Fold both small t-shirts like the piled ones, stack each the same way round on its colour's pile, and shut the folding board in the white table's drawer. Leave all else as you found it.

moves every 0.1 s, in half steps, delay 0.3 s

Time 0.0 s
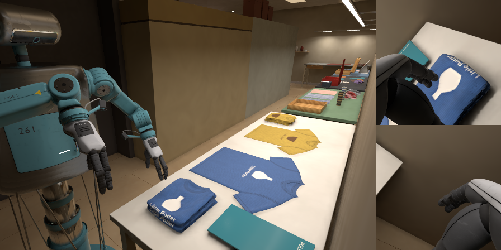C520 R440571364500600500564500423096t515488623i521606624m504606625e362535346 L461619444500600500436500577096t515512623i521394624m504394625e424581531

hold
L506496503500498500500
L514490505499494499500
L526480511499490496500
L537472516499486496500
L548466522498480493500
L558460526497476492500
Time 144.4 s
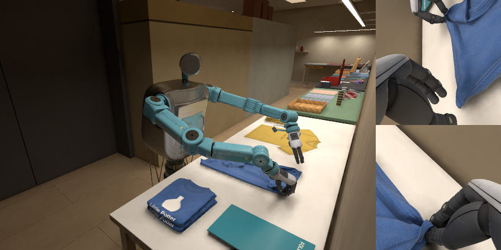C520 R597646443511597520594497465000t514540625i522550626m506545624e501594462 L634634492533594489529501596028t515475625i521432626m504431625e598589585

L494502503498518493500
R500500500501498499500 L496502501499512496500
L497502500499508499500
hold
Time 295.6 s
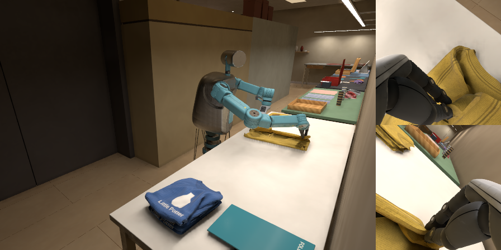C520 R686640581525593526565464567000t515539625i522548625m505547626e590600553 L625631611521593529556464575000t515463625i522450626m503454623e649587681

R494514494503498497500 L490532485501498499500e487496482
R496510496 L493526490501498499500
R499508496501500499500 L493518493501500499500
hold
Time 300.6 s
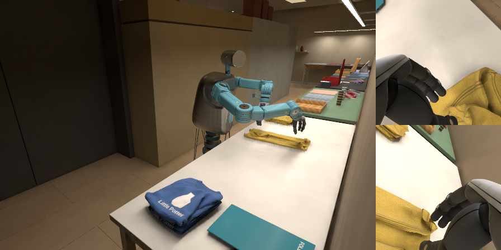C520 R667622567511599508584487553033t515523624i521571626m504571625e573584538 L622619606511597521542476588033t515478625i521429626m504429625e653570683

R465448502495524517500 L555454556499476501500
R465450502493524516500 L556454557500476500500
R465450502493522516500 L553454554500478500500
R469454503495520514500 L548458549500480500500
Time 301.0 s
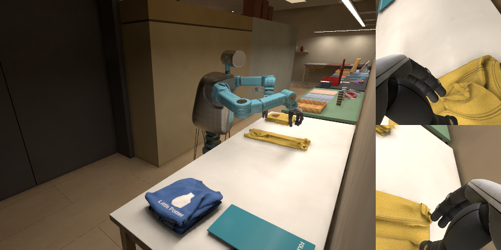C520 R659611567500600502593500538033t515523624i521571626m504571625e570577536 L633610618506598521526478594033t515478625i521429626m504429625e659564698

R475462500496516513500 L542466540499482501500
R480472500496512510500 L532476531500486500500
R487480502497510506500 L522482521500492500500
R493490502 L512488511500496500500
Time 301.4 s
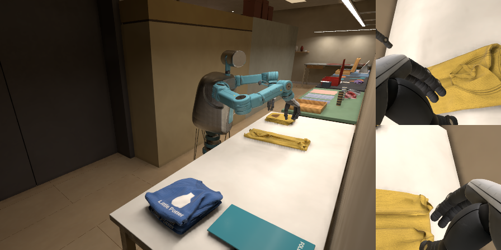C520 R652601567490599498597511523033t515523624i521571626m504571625e570572536 L644601628502598521511479597033t515478625i521429626m504429625e662560710

R497496500
hold
hold
hold
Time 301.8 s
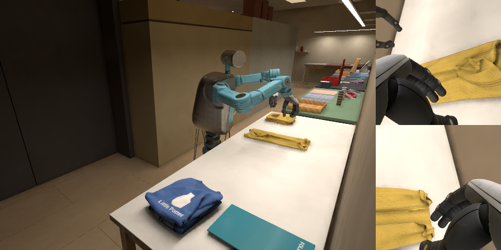C520 R649598567487599497597513519033t515523624i521571626m504571625e570570536 L647598631501598521507479598033t515478625i521429626m504429625e663559714

hold
L499502499
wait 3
R501500501 L501500501 B500500499
R504500504 L503500503 B500500497
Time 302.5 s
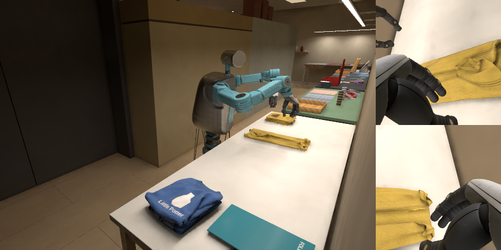C520 R649598567487599497597513519033t515523624i521571626m504571625e570570536 L646598631502598521507479598033t515478625i521429626m504429625e663559714

R507500507501498501500 L504500507500498500500 B500500495
R510500510501496501500 L504500510500496500500 B500500493
R514500514500496500500 L504500513500496500500 B500500491
R517500517500496500500 L506500517500496500500 B500500489
R519500521500494500500 L509500520500494500500 B500500487
R522500524500494500500 L509500522500494500500 B500500485
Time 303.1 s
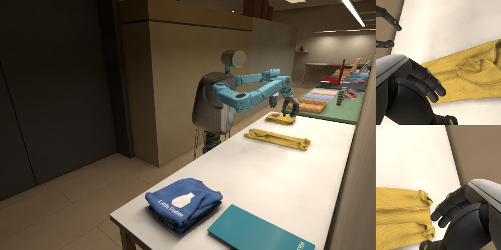C520 R650598567487599498597514519033t515523624i521571626m504571625e570571537 L646598631502598521507479598033t515478625i521429626m504429625e664560713

R526500525500494500500 L509500525500494500500 B500500483
R529500528500492500500 L510500527500492500500 B500500482
R529502531500492500500 L512500528500490500500 B500500481
R530502532499492499500e534492514 L513500529500492500500 B500500479
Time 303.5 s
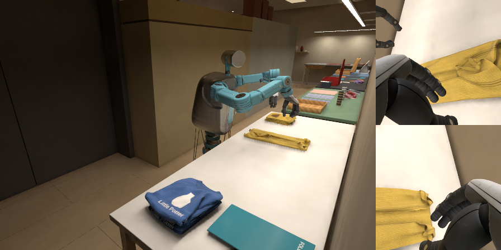C520 R649598568486599498597514519033t515523624i521571626m504571625e570571538 L646598631502598520507479598033t515478625i521429626m504429625e666560713

R530500532499490499500 L512500531500492500500 B500500478
R532498533500490500500 L513500532501490501500 B500500478
R533500535500490500500 L513498532500490500500 B500500477
R535500536500490500500 L513500532500490500500 B500500477
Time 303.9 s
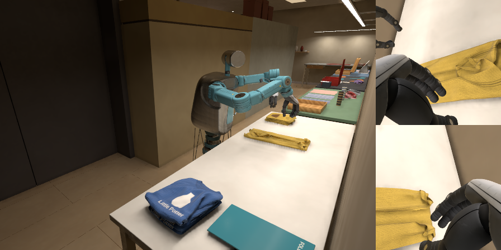C520 R649598567487599497597514519033t515523624i521571626m504571625e569570539 L646599631502598520507480598033t515478625i521429626m504429625e669561712

R535500536500492500500 L513500532500490500500 B500500477
R535500533500492500500 L513500532500492500500 B500500478
R533500532500490500500 L513500532501492499500 B500500478
R532500533500490500500 L513500532503492500500 B500500479
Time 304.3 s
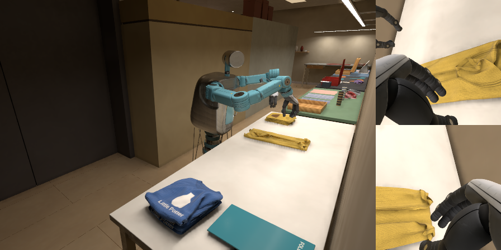C520 R649598567486599497597514519033t515523624i521571626m504571625e568569541 L646598631501598520507480598033t515478625i521429626m504429625e672561711

R530500532501492499500 L510500530500492500500 B500500479
R527500529500492497500 L510500527500492500500 B500500481
R525500526500492500500 L510500524500492500500 B500500482
R524500524500494500500 L510500524500492500500 B500500484
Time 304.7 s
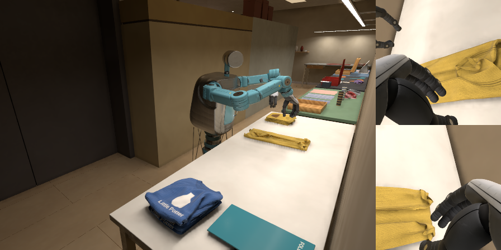C520 R649598567486599498597514519033t515523624i521571626m504571625e567569544 L646598631502598521507479597033t515478625i521429626m504429625e675562710

R523500522500494500500 L509500522500494500500 B500500486
R517500519 L507500518500496500500 B500500488
R514500514500496500500 L506500514500496500500 B500500489
R513500512 L504500510 B500500491
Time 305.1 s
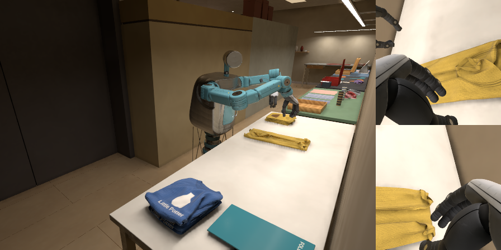C520 R649598567486599498597514519033t515523624i521571626m504571625e567569546 L646598631502598521507479598033t515478625i521429626m504429625e677562709

R510500510500498500500 L503500508501498501500 B500500494
R506500506 L503500506501498501500 B500500497
hold
hold
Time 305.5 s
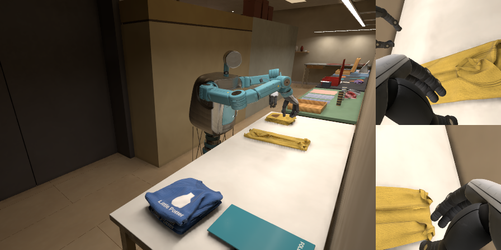C520 R649598567486599498597514518033t515523624i521571626m504571625e566569548 L646598630502598521508479598033t515478625i521429626m504429625e678562708

R503506497500502500500t500498500i500501500m500502500 L511506491499496499500t500501500i500499500m500499501
R508512494500506497500 L524512481497492500500
R514518491500510497500t500499500 L536518471494488500500m500499500
R518522487500512497500 L547522462493486499500
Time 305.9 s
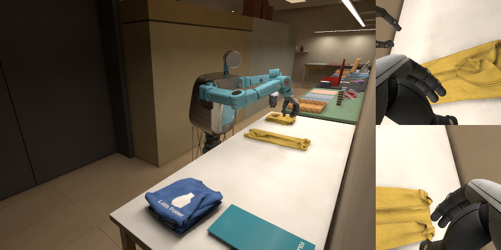C520 R650599567486599498597514518034t515523624i521571626m504571625e566569548 L647599630502598521506479598034t515478625i521429626m504429625e678562708

R521530484500514494500 L561528454490482499500
R525534483500516494500 L570534448490478499500
R525536483500516494500 L573536445489476497500
R527538484501518493500 L573536442489476497500e500516477
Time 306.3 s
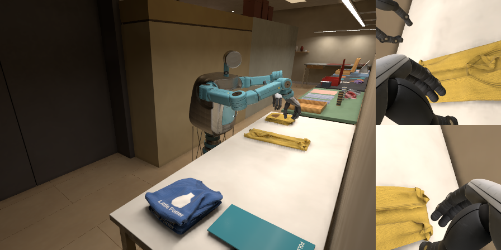C520 R653602565488599499599512511036t515521624i521572626m504573625e567572548 L655602623500599517498483599035t515478625i521428626m504428625e678566706

R525542483501518493500 L570538439489476497500
R527544481498518493500 L567540437489476497500
R528546483498518493500 L557546432491478497500
R528546485500518494500 L550550428494480497500
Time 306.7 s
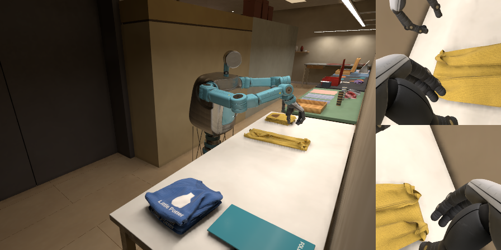C520 R658610561493600501600507498036t515521624i521572626m504573625e568576549 L671610611498600509480490598035t515478625i521428626m504428625e678570700

R525550485499518496500 L543552427494482497500
R525552485499516496500 L540552427493484496500
R524546487499514496500 L536548434494486497500
R520538488500512497500 L529540444496486499500e479514444
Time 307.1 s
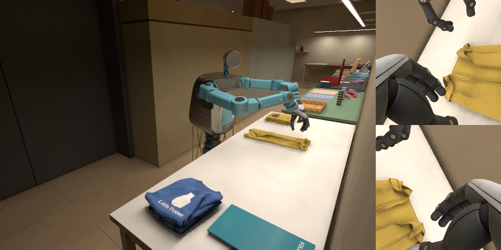C520 R664620558497600501599503484036t515521624i521572626m504573625e571581552 L683620596498600504465495594035t515478625i521428626m504428625e676576688

R515530493500510497500 L520530456497490497500e482508455
R510522496500508497500 L514520469497492497500
R506512497499504499500 L508512483
hold
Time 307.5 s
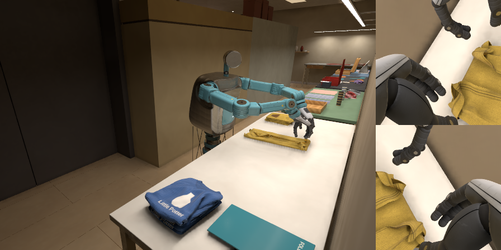C520 R669630555499600501597501475036t515521624i521572626m504573625e574585555 L690630583499600501455498589035t515478625i521428626m504428625e672580676

hold
hold
R504506499 L503506497
R508514497 L504514493
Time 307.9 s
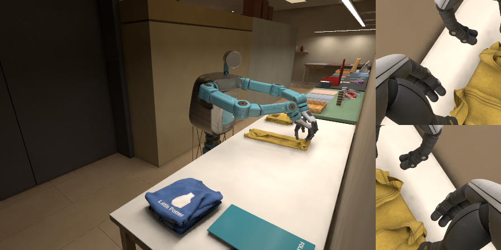C520 R670632554500600500596500472036t515521624i521572626m504573625e574586556 L691632580500600500453500588035t515478625i521428626m504428625e670581673

R514522497 L505522486
R517528497 L507526484
R516534498 L507532484
R513538498e514508517 L505538489
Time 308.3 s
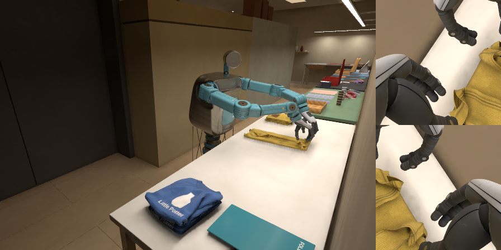C520 R671634554500600500596500472036t515521624i521572626m504573625e576587557 L692634579500600500453500588035t515478625i521428626m504428625e669582671

R507540498 L503540491
R504534499 L501536496
R503528500 L499530499
R501522501 L500522500
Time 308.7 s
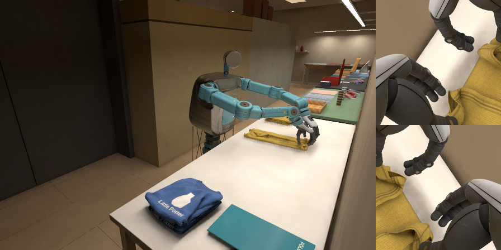C520 R675642553500600500596500472036t515521624i521572626m504573625e579589561 L693641576500600500453499588035t515478625i521428626m504428625e666586668

R500516500 L500514500
R500510500 L500512500
R500510500
hold
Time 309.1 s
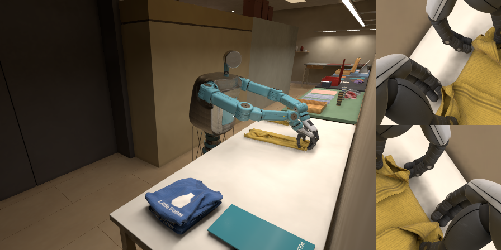C520 R675647553500600500596500472035t515522624i521572626m504573625e580591563 L693647575500600500453500588035t515478625i521428626m504428625e665588667

Rt500499501 Lt500501500
hold
Rt500501501i500496500m500497500 Lt500497500i500504500m500503500
R499510499t501504500i500494500m500495500 L500510503t500495500i500506500m500505500
R497510500t501505500i500494500m500495500 L499510504i500506500
R494510500t501505500i500494500m500495500 L499510504t500495500i500506500m500505500
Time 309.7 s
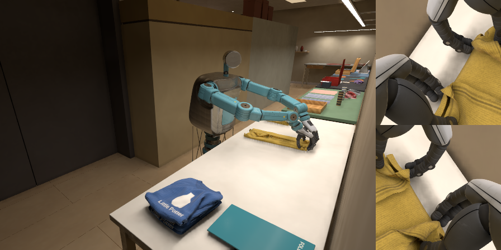C520 R675647554500600500596500472035t515522624i521572626m504573625e580591563 L693647575500600500453500588035t515478624i521428626m504428625e665588666

Rt500505500i500494500m500495500 L499510504t501495500i500506500m500505500
R496510499t500504500i500494500m500495500 L499510504i500506500m500505500
R496510499t501505500i500493500m500494500 L500510506t501495500i500507500m500505500
R494510500t501505500i500493500m500494500 Lt501495500i500507500m500505500
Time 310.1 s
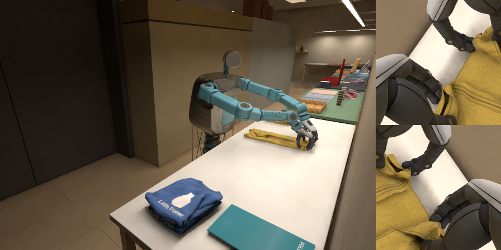C520 R674647554500600500596500472025t515526624i521564626m504567626e579591562 L692647576500600500453500588025t514475624i521436626m504434625e666588668

Rt501505500i500493500m500494500 L499510504t501495500i500507499m500505500
R496510499t500505500i500492499m500494500 L499512504t500495500i500507499m500505500
R494510500t500501500i500492499m500494500 L499512504t500494500i500506499m500505500
Ri500493498m500494499 L499510504t500494500i500505500m500505500
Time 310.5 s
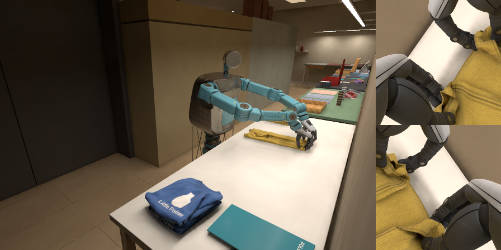C520 R673647554500600500596500472014t515530625i521557626m504560626e578592561 L692647577500600500453500588014t515471625i521444626m505440625e666588669

R496510499m500493499 L500512506t501493500i500505499m500506500
Rm500493499 Lt501499499m500506499
R497510500m500494499 L500512503m500506499
Rt501508498i499496499m500497498 Lm500506499
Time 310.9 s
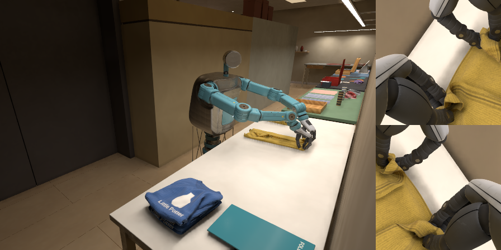C520 R673647554500600500596500472006t515531624i522550625m504554626e577592560 L691647578500600500453500588004t514467625i521450625m504445626e667588670

Rt502521494i498489495m501494496 Lt502485496i499507497m500504498
Rt503531488i497481491m501490494 Lt503473491i498514494m500507496
Rt504533485i498479489m501489493 Lt505464485i497519490m501509494
Li497520489m501509494
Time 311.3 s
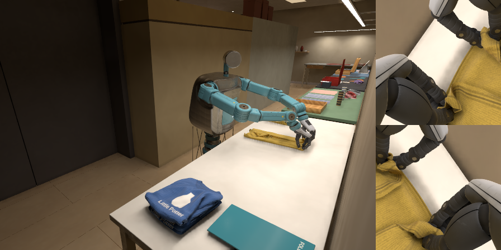C520 R672647554500600500596500472004t515532624i521549625m504551626e577592560 L691647578500600500453500588001t514467624i521452625m504450626e667589670

R499510499t504533485 Li497521489m500510494
Rm498489494 Lm499510494
hold
Ri498478489m500488494 Lt505468485i496522489m503509495
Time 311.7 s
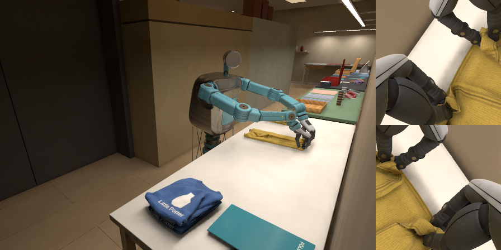C520 R672647554500600500596500472001t515533624i521549625m507550625e577592560 L691647578500600500453500588000t514463624i522451625m506450625e667589670

Rt505534485
hold
Ri497478488m503488494 Lt505467484m500511494
Rm503487494
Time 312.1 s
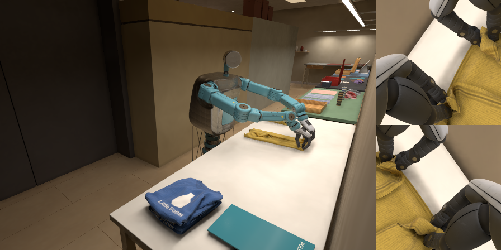C520 R672647555500600500596500472001t514533624i521549625m502550625e577592560 L691647578500600500453500588000t514462624i522451625m505451625e667589670

hold
Lt505466484i496522488m503509495
Rt505535485m503487493
Lm502510495
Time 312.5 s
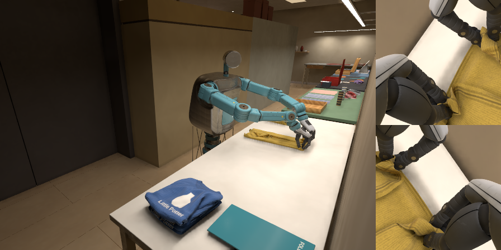C520 R672647555500600500596500472001t515533624i522548625m502550626e577592560 L691647578500600500453500588000t514462624i522452625m502452624e667589670

hold
Lt505467484
Rt504535484
hold
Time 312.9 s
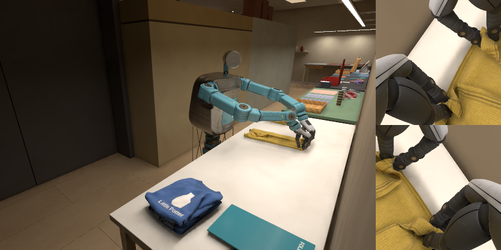C520 R672647554500600500596500472001t515533624i522548625m505550626e577592560 L691647578500600500453500588000t514461624i522451625m507451625e667589670

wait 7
R499502499500500500500 L501502501499500499500
R497494500500500497500 L500494503
R496482501500500494500 L500480503496500499500
R494468503500500494500m500486492 L497466503494500497500e513482518
R493456504497500494500 L494456506494500497500e516476521
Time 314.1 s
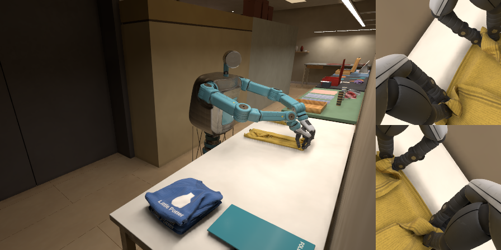C520 R672647554500600499596499472001t515533625i522548625m505550626e576592559 L691647578501600499453501588000t514461624i522451625m508451625e668589671

R492452506497500494500 L490452507494500497500e515478522
R489450506499500496500 L489452509496500499500e513478524
R486450512500500497500 L485450510496500499500
R483452514500500497500 L483454514
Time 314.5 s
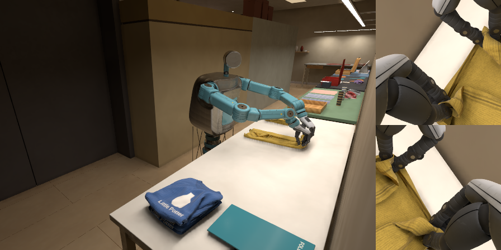C520 R671639555505600498596495472001t515533625i522548625m503550626e572589555 L691639579502600496453505588000t514461624i522451625m508451625e671584675

R480454514500500497500e480478481 L482454516497500497500
R478458515499500496500 L479456516496502499500
R476458516499498496500 L478458517496500499500
R473460519499498496500 L473460519496500499500
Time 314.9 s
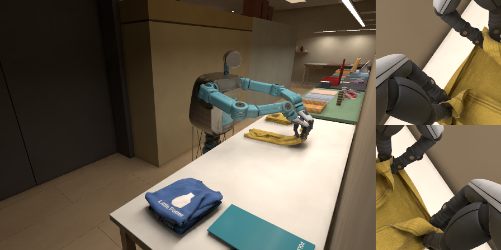C520 R668629558508600498596492472001t515533624i522548625m503550626e569585551 L687629581504600493453508588000t514461624i522451625m508451625e673580680

R471462522500500494500 L471462522497500497500
R468464522500500494500 L469464523496500496500
R469468523499500496500 L469468523494502497500
R472472520499498496500 L472474523496502499500
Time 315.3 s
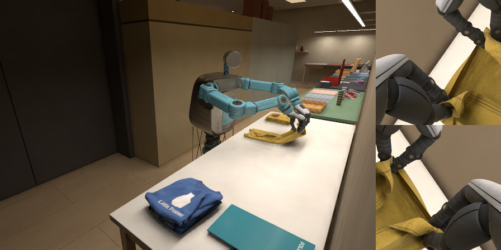C520 R663619561511599496596488473001t515533624i522548625m503550626e563583547 L682620585505599489454512588000t514461624i522451625m508451625e675577686

R475478517499498496500 L476478519496500499500
R480484514500500497500 L479484513
R486490512 L485490510499500499500
L494494506e502490507
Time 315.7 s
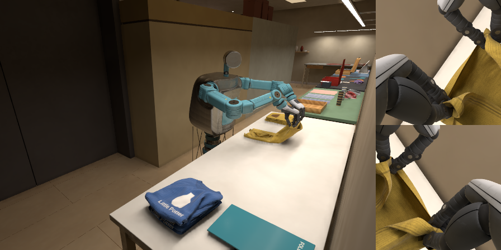C520 R656613566516599495595484474001t515533624i522548625m503550626e559581545 L676613590508599486455516588000t514461624i522451625m508451625e677576691

R499500501 L499498501
hold
hold
R500500500
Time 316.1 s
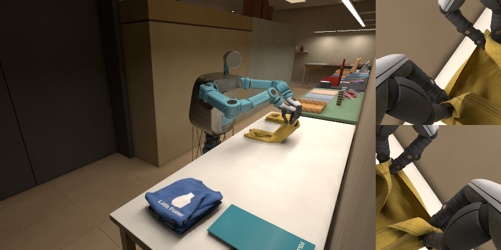C520 R654611568517599495595483474001t515533624i522548625m503550626e558581544 L674611592508598484455518587000t514461624i522451625m508451625e677574692

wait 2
B496500500
B486499500
B472499500
R494496503500500497500 B458498499
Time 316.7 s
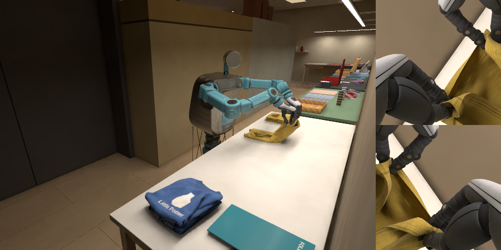C520 R654611568516599495595483474001t515533624i522548625m503550626e558581545 L673611592508598485455517587000t514461624i522451625m508451625e677574692

B448498499
B444498500
B444497500
B449497500
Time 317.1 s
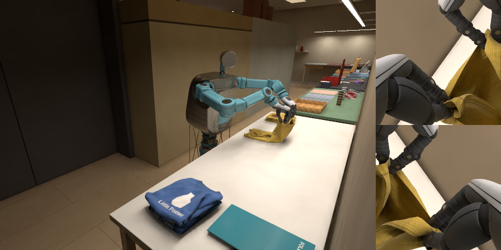C520 R642611576517598496595482473001t515533624i522548625m503550626e543581555 L662611600508598485455517587000t514461624i522451625m508451625e663574702

B457498500
B469499500
B484500500
hold
